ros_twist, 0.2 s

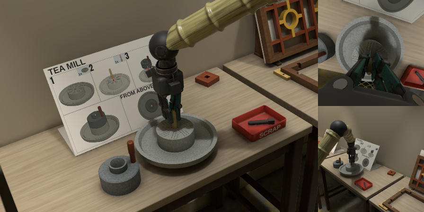R 784 -99 130, -1 0 -100, -23 -97 0, 14. Camera -40 592 858, 66 -52 -54, -66 -74 -9

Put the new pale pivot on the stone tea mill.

twist: {linear: {x: 0.000, y: -0.001, z: 0.070}, angular: {x: 0.00, y: 0.00, z: 0.00}}
gripper: {position: 0.044}
